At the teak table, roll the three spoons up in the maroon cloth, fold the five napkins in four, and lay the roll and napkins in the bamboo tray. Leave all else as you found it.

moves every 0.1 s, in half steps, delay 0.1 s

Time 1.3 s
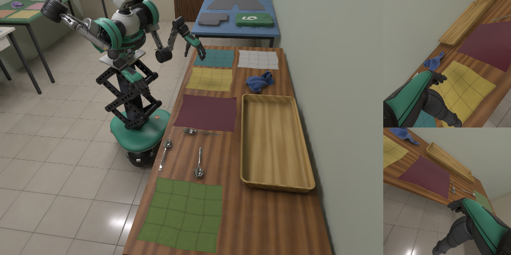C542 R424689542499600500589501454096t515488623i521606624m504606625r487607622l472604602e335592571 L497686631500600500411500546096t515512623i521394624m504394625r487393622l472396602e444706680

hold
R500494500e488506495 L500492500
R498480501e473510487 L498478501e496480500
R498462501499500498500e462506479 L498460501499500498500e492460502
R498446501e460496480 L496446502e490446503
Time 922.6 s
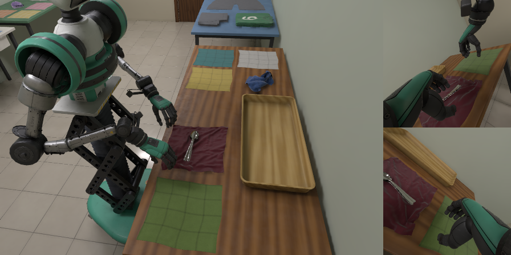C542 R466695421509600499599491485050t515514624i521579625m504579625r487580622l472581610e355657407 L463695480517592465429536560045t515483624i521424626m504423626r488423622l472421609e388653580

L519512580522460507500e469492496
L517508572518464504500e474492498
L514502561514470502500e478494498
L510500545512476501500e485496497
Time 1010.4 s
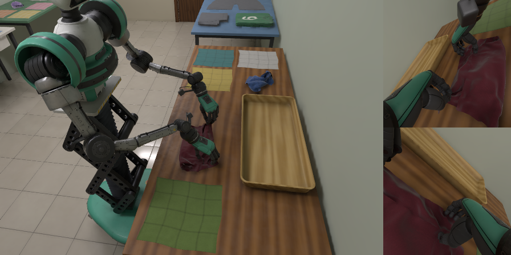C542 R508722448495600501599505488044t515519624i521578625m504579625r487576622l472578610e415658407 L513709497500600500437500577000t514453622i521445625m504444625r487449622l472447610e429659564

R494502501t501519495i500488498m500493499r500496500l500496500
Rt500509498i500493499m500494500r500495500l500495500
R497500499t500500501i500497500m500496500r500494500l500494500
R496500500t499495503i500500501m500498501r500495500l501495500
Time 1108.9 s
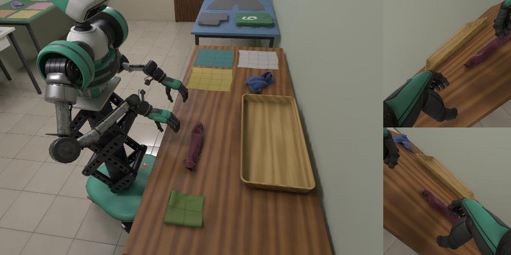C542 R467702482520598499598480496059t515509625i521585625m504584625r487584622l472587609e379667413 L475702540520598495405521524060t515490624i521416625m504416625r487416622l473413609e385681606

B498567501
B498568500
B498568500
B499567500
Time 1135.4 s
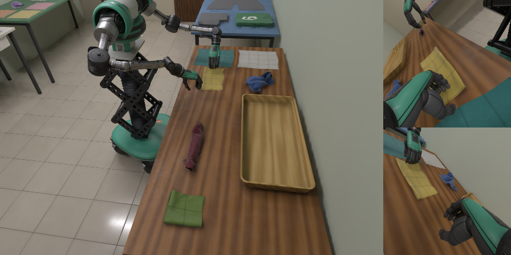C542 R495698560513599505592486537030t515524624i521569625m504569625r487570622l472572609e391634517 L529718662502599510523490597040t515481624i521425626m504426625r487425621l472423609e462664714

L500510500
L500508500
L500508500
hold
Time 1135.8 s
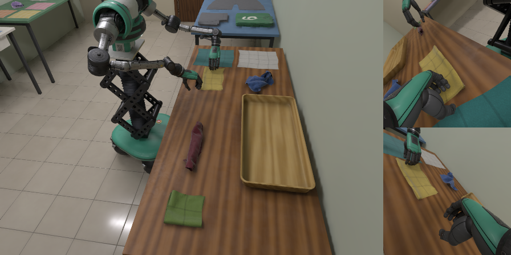C542 R495698560513599505592486537030t515524624i521569625m504569625r487570622l472572609e391634517 L529720661502599510523490597040t515481624i521425626m504426625r487425621l472423609e462664713

L498502501
hold
hold
L500502500
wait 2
L498502501502498499500
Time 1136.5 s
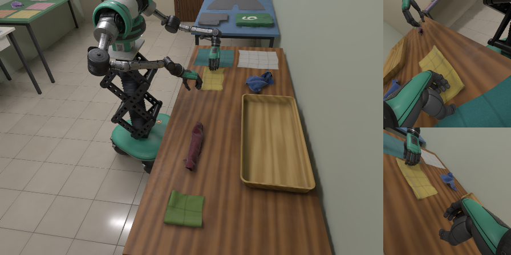C542 R495698560513599505592486537030t515524624i521569625m504569625r487570622l472572609e391634517 L529721661502599510523490597040t515481624i521426625m504426625r487425621l472423609e462664713

L494502501502496499500
L489502501500494500500
L484502499500492500500
L480502501500490500500
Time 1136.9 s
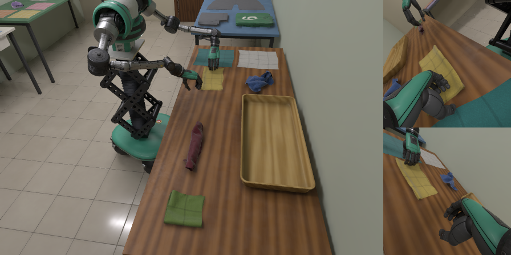C542 R495698560513599505592486537030t515524624i521569625m504569625r487570622l472572609e391634517 L528721661502599510520490598040t515481624i521426625m504426625r487425621l472423609e460665714

L479502499500490500500i500499500
L479502499501490502500
L481502499501488502500
L481502499500488500500
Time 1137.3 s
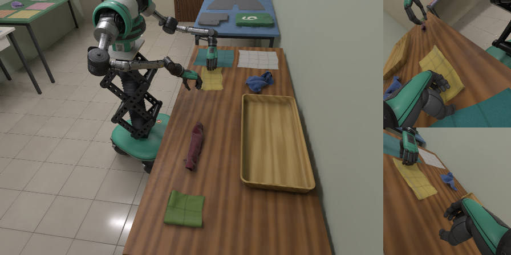C542 R495698560513599505592486537030t515524624i521569625m504569625r487570622l472572609e391634517 L524721661501599510513490599040t515481624i521426625m504426625r487425621l472423609e457668718

L478502498500488500500
L478502498500488500500m500499500
L476502497500488500500
L475502495500486500500i500498500
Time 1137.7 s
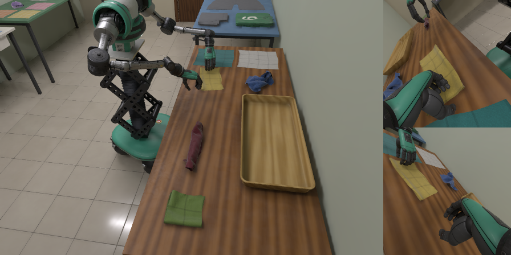C542 R495698560513599505592486537030t515524624i521569625m504569625r487570622l472572609e391634517 L520721661501599510504490599040t515481624i521426625m504426625r487425621l472423609e453670721

L472502494501484502500
L472502494503484501500
L474502493502484499500i501499500
L478502493500488500500
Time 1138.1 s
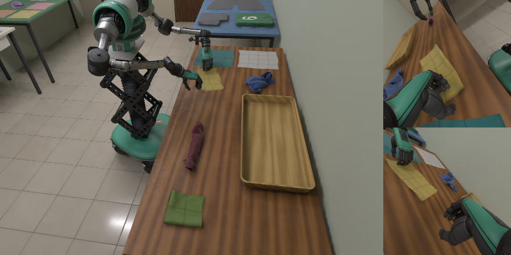C542 R495698560513599505592486537030t515524624i521569625m504569625r487570622l472572609e391634517 L515721659499599511494489599041t515481624i521425625m504425625r487425621l472423609e448672724

L482502496500490500500
L490502498i500499501
hold
L500502500501500502500
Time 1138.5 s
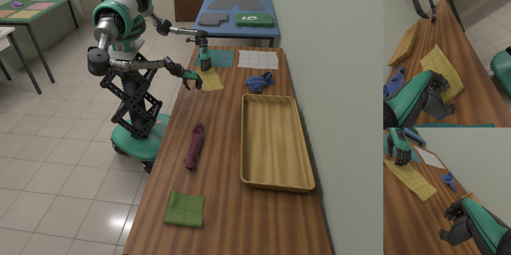C542 R495698560513599505592486537030t515524624i521569625m504569625r487570622l472572609e391634517 L512721659499599510488490599041t515481624i521426625m504425625r487425621l472423609e444673726

hold
hold
L493502499500498500500
L487502496500492500500i500498500
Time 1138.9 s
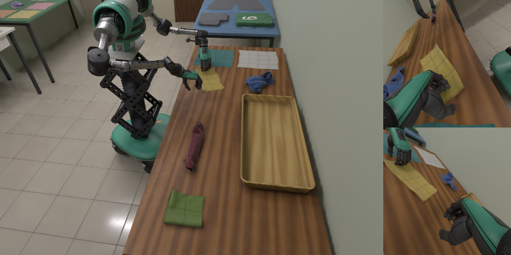C542 R495698560513599505592486537030t515524624i521569625m504569625r487570622l472572609e391634517 L512721658499599510488490599040t515481624i521426626m504425625r487425621l472423609e444673725

L477502491500486500500
L471502488500482500500
L468502485500480500500
L467502484501480502500
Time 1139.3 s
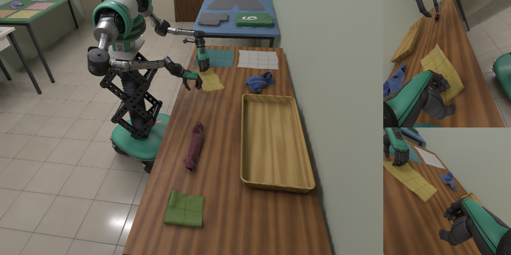C542 R495698560513599505592486537030t515524624i521569625m504569625r487570622l472572609e391634517 L507721657498600510478490597041t515481624i521426625m504425625r487425621l472423609e441675727

L467502484501480502500i501498500
L468502483500480500500
L469502480500480500500
L469502480500480500500
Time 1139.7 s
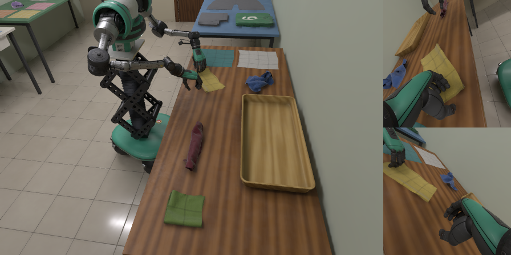C542 R495698560513599505592486537030t515524624i521569625m504569625r487570622l472572609e391634517 L501721653496600509465490593041t515481624i521425625m504425625r487425621l472423609e435677728

L470502477501480502500m500501500
L470502477503480501500
L472502476502480499500i500499501
L472502476500480500500
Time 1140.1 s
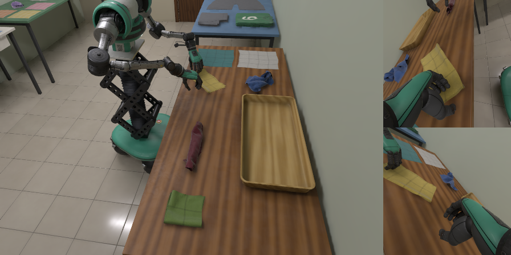C542 R495698560513599505592486537030t515524624i521569625m504569625r487570622l472572609e391634517 L496721649495599509452490587041t515481624i521425625m504426625r487425621l472423609e431679726

L474502475500480500500
L473502474501480502500i500499500
L474502473501480502500m500499500
L476502472501480502500
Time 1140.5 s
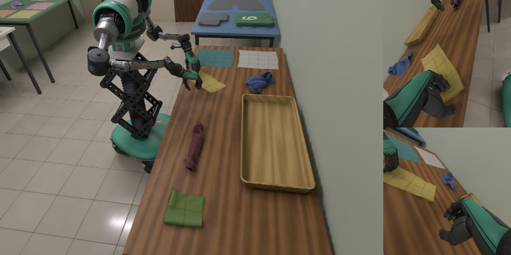C542 R495698560513599505592486537030t515524624i521569625m504569625r487570622l472572609e391634517 L490721644494599508440490580040t515481624i521426626m504426625r487425621l472423609e426682724

L478502471500480500500
L478502471502480499500
L480502470502480499500
L480502470501480502500
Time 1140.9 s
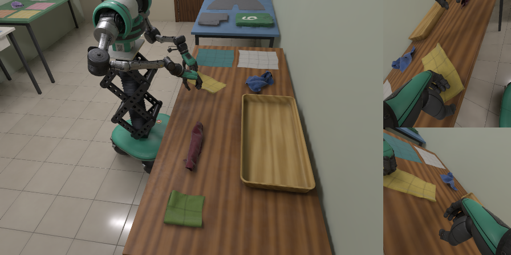C542 R495698560513599505592486537030t515524624i521569625m504569625r487570622l472572609e391634517 L486721638493599507430490570040t515481624i521426625m504425625r487425621l472423609e422684719

L482502469501480502500
L483502468500482500500
L485502467500480500500
L485502467500480500500e491506466
